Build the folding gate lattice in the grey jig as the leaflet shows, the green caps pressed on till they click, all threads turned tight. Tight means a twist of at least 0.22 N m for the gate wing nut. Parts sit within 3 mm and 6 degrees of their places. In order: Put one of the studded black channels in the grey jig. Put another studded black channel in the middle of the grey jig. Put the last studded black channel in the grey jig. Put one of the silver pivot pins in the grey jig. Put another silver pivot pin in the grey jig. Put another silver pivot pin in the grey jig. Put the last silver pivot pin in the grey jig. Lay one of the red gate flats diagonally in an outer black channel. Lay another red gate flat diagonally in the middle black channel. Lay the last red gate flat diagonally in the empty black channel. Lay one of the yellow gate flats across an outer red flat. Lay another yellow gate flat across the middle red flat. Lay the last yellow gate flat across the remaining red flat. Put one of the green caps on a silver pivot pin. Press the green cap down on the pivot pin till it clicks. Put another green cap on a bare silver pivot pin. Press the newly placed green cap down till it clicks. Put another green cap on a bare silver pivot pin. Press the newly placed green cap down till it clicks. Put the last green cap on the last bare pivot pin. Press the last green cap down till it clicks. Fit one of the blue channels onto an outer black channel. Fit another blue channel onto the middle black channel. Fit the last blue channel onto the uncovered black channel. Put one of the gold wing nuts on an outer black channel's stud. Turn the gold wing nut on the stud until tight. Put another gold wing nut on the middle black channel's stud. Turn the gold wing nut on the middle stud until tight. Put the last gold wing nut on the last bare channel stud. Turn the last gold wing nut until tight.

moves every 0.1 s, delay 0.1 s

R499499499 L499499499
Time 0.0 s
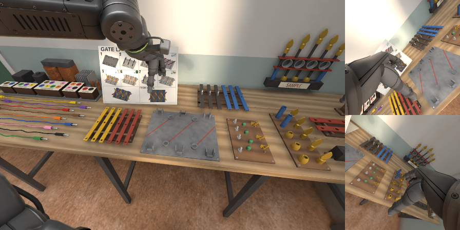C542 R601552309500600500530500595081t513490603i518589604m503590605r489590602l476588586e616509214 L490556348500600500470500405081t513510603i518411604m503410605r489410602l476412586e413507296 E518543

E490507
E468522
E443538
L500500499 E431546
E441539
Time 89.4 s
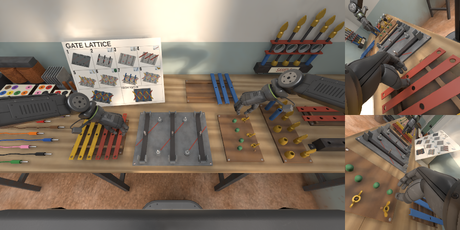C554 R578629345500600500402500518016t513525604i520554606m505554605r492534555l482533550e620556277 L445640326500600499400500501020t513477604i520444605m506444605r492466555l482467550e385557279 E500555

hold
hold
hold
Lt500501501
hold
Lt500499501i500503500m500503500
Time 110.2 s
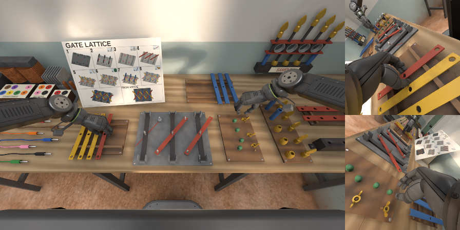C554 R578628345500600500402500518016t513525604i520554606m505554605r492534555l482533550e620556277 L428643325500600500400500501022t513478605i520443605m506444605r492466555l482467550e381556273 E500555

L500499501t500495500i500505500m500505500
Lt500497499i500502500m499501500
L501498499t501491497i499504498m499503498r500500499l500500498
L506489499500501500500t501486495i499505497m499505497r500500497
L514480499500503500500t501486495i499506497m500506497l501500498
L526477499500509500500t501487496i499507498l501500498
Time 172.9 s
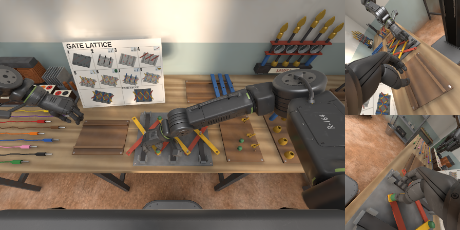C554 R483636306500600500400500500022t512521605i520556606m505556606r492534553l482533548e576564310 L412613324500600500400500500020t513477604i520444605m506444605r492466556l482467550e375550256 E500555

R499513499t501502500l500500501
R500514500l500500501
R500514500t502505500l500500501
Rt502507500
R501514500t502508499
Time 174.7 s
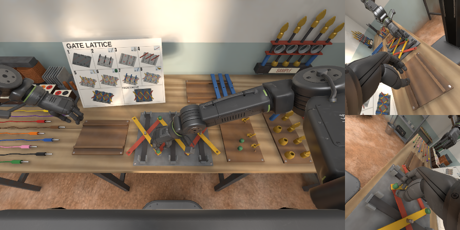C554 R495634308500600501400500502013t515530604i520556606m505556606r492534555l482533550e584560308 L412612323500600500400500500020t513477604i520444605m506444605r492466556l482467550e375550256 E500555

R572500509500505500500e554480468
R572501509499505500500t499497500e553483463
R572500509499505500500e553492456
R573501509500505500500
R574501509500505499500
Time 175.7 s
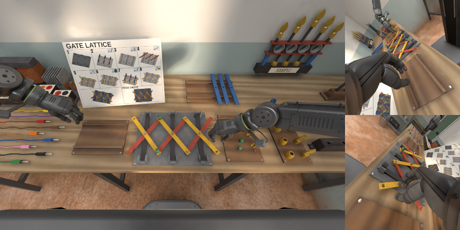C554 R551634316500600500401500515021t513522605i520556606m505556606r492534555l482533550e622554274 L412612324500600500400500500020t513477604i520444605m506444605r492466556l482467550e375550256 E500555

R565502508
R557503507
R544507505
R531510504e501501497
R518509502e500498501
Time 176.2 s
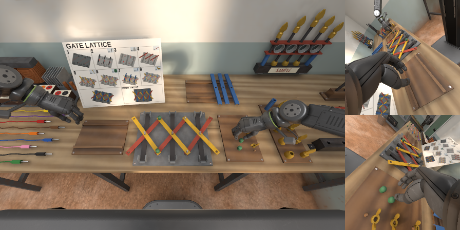C554 R572635319499600500402499517021t513522605i520556606m505556606r492534555l482533550e628556261 L412612324500600500400500500020t513477604i520444605m506444605r492466556l482467550e375550257 E500555

Re499499503
hold
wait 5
R499500499
hold
hold
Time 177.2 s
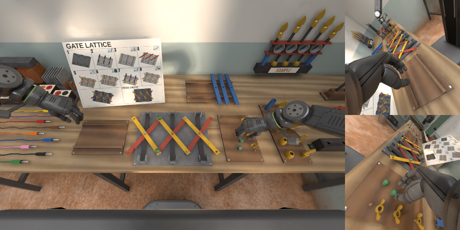C554 R577638320500600500402500517021t513522605i520556606m505556606r492534555l482533550e628555261 L412612324500600500400500500020t513477604i520444605m506444605r492466556l482467550e375550256 E500555

hold
R500504499
R500509500
R500515500
R500517500
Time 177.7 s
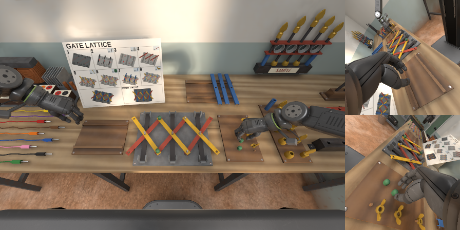C554 R577639320500600500402500517021t513522605i520556606m505556606r492534555l482533550e628556262 L412612324500600500400500500020t513477604i520444605m506444605r492466556l482467550e375550257 E500555

R500514499
hold
hold
R500500499500500500500
hold
hold
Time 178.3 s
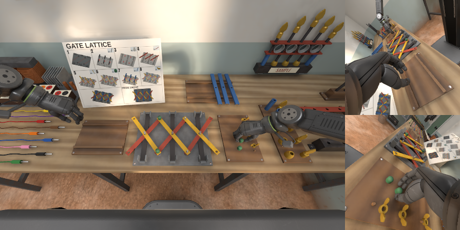C554 R577644320500600500402500517021t513522605i520556606m505556606r492534555l482533550e627558264 L412612324500600500400500500020t513477604i520444605m506444605r492466556l482467550e375550257 E500555

R500502500t500504500i500496500m500497500
R500503500t500506500i500494500m500494500
R500503500t500506500i500494500
Rt500506500i500494500m500494500
R500501499t500502499i500498499m500498499
Rt501507498i499497499m500497499
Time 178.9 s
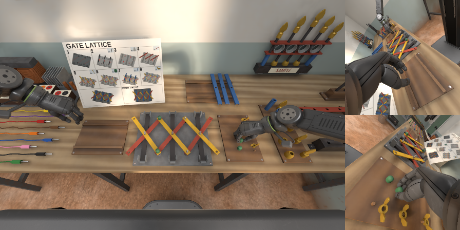C554 R577644320500600500402500517011t512526605i520550606m505551606r492534555l482533550e626558264 L412612324500600500400500500020t513477604i520444605m506444605r492466556l482467550e375550257 E500555

Rt501511496i499495498m500496498r500500498l500500498
R500499499t501514495i499494497m500495497l501500498
R496490501i499493498r500500497
R489482504t501513496m499494497l501501498
R474478511r500500498
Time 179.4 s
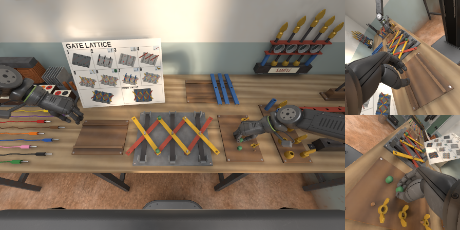C554 R576643320500600500402500517010t512528604i521550605m506551605r492534553l482533548e626558264 L412612324500600500400500500020t513477604i520444605m506444605r492466556l482467550e375550256 E500555

R458480518r500500498l500500498e488493529
R447485523
R441489526i498493497r500500498l500500498
R438492526
R437493526r500500498l500501498e466497550
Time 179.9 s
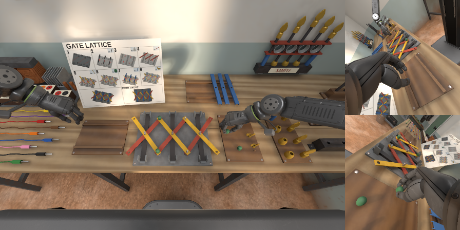C554 R559637328500600500402500517009t512529604i520550606m504551605r492534550l482533545e622556274 L412612324500600500400500500020t513477604i520444605m506444605r492466556l482467550e375550256 E500555

R437493526e462497549
R438493527e458496548
R439493527r500501499l500501499e455497545
R440494526
R445495523
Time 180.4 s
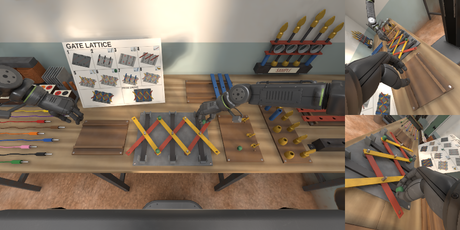C554 R535635339500600499402500517009t512528604i520550605m504551605r492534548l482535543e608554293 L412612323500600500400500500020t513477604i520444605m506444605r492466556l482467550e375550256 E500555

R452498520
R464502515r499501499
R475506510
R486506505
hold
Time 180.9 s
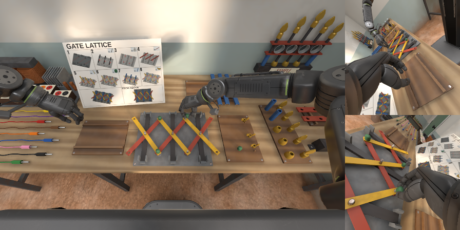C554 R519636346500600500402500517009t512528604i520550605m504551605r491535547l482535543e594556304 L412613323500600500400500500020t513477604i520444605m506444605r492466556l482467550e375550256 E500555

hold
hold
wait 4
R502499499
hold
hold
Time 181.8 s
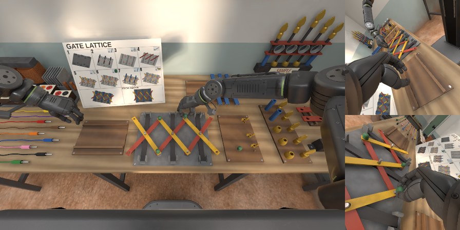C554 R518636346500600500402500517009t512528604i520550605m504551605r491535547l482535543e592557304 L412613323500600500400500500020t513477604i520444605m506444605r492466556l482467550e375550256 E500555

hold
R501502498
R501505497
R501509497
R501510498
hold
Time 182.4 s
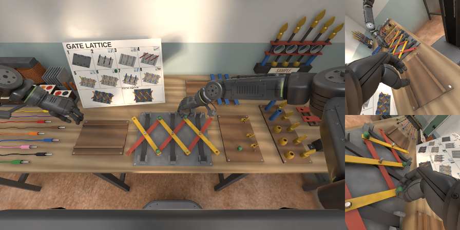C554 R518638346500600500402500517009t512528604i520550605m504551605r491535547l482535543e592558304 L412613323500600500400500500020t513477604i520444605m506444605r492466556l482467550e375550256 E500555

hold
R501501499
hold
hold
R501501499t501506498i499496499m500497499
R501503499t500499500i500499500m500499500
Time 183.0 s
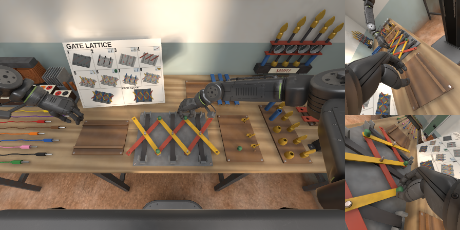C554 R518640346500600500402500517009t512528604i520550605m504550605r491535547l482535543e592559304 L412613323500600500400500500020t513477604i520444605m506444605r492466556l482467550e375550256 E500555

Ri500501500m500501500
R501501499t500499500i500502500m500502500
R500495499t500499500i500503500m500503500e498495502
R499488499t500498500i500503500m500503500
R495485500t500497500i500503500m500503500
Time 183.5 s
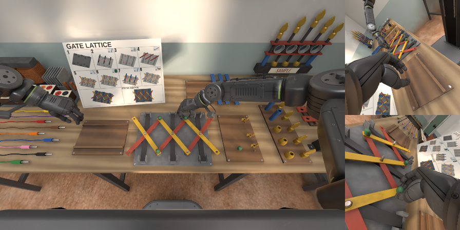C554 R518640346500600500402500517014t512526605i520553606m504553605r491535547l482535543e592559304 L412613323500600500400500500020t513477604i520444605m506444605r492466556l482467550e375550256 E500555

R491485501
R488491501i500502500r500500501l500500501
R488497500l500498502
R491504500t501499500m501501500r500499505l501497503
R495508500r500499504l500499503
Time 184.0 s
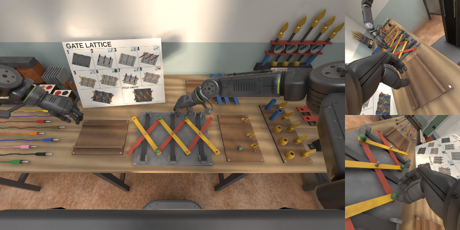C554 R514636347500600500402500517020t512523604i520556605m504556605r491535548l482534544e590556306 L412612323500600500400500500020t513477604i520444605m506444605r492466556l482467550e375550256 E500555

R498510499l500500502
R499513499r500500502l500500502
R500515499
R500515499t501504500r500500502
R501515499499500501500t501506500l501500501
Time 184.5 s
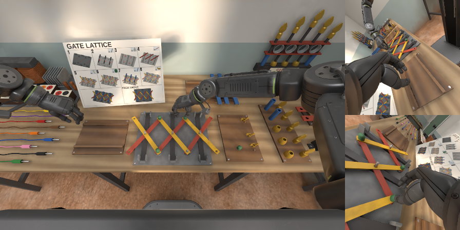C554 R513637348501600501402501518025t512518605i520556605m505556605r491534553l482533548e587557308 L412612324500600500400500500020t513477604i520444605m506444605r492466556l482467550e375550258 E500555

Rt502507500l501500501
Rt502509500
Rl500500501
Rt502510499
Rt502511499
R501513499
R500507499t502512499
R501499498
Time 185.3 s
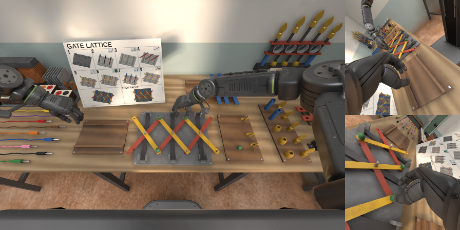C554 R513637348502600500402502518025t512519605i520556605m505556605r491534554l482533549e587556309 L412612324500600500400500500020t513477604i520444605m506444605r492466556l482467550e375550258 E500555

R508493493t502512498e513493494
R518489487t502512498
R533489478500498502500
R547492470500496501500t500497500r500499501
R556496465500495501500t499492501e548499467
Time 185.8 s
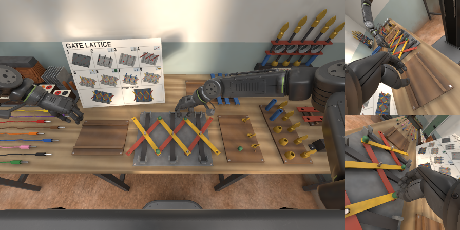C554 R517634344501600500402501517012t514531603i520556605m505556605r491534554l482533549e593554304 L412612323500600500400500500020t513477604i520444605m506444605r492466556l482467550e375550256 E500555

R560500463500494501500e549502461
R561501463500494500500t499495501l501500501e548503456
R561502462500493500500e545503453 Le501501503
R562502462500493500500e542504450
R562502462499493500500t500499500e539503447
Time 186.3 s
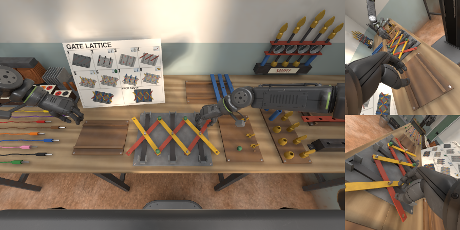C554 R539635331500600500401500510020t513523605i520556605m505556605r491533555l482533550e612554289 L412613323500600500400500500020t513477604i520444605m506444605r492466556l482467550e375550256 E500555

R561501462499494500500e534501447
R560502463499494500500
R554503466
R548505470
R537508477
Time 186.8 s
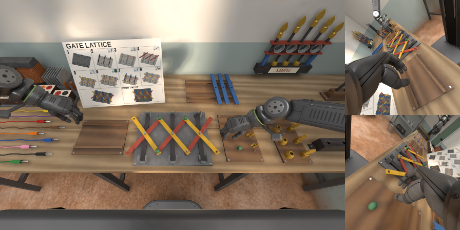C554 R560634318499600500400499503021t513522605i520556605m505556605r491533555l482533550e625554268 L412612324500600500400500500020t513477604i520444605m506444605r492466556l482467550e375550256 E500555

R526510484500499499500
R515509490
R508505495
hold
hold
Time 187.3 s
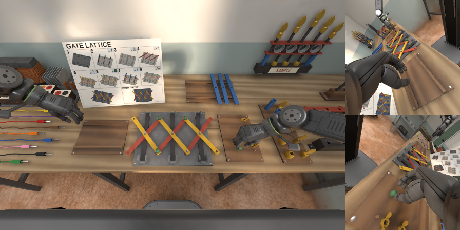C554 R572638311500600500400500501021t513522605i520556605m505556605r491533555l482533550e628555260 L412612324500600500400500500020t513477604i520444605m506444605r492466556l482467550e375550257 E500555

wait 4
R499500500
hold
hold
hold
R500505499
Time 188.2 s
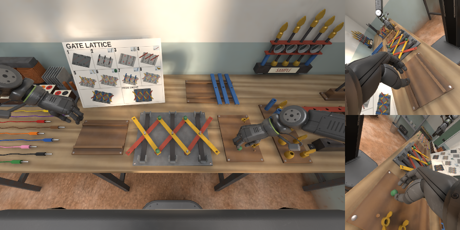C554 R573638311500600500400500501021t513522605i520556605m505556605r491533555l482533550e628555260 L412612324500600500400500500020t513477604i520444605m506444605r492466556l482467550e375550256 E500555

R500510499500499501500
R500515499
R500517499
R500513499
hold
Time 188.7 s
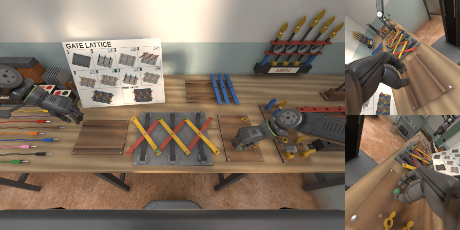C554 R573642311499600500400499500021t513522605i520556605m505556605r491533555l482533550e628556262 L412612324500600500400500500020t513477604i520444605m506444605r492466556l482467550e375550256 E500555

hold
hold
hold
R501502500500501499500t500503500i500496500m500497500
R501503500t500506500i500494500m500495500
Rm500495500
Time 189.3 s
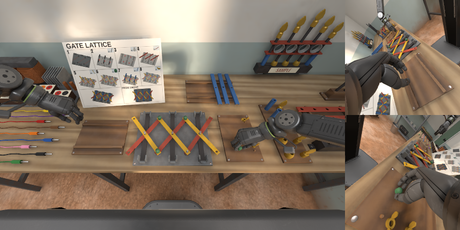C554 R573644311500600500400500500019t513523605i520555606m505555605r491533555l482533550e627557263 L412612324500600500400500500020t513477604i520444605m506444605r492466556l482467550e375550256 E500555

Rt500505500i499494500m500495500
Rt500500499i499499500m500495500
Rt500503499i499498499m500499499
Rt501508497i499496498m500498498l500500499
R500499499t501514496i499494498m500497498r500500497l500500498
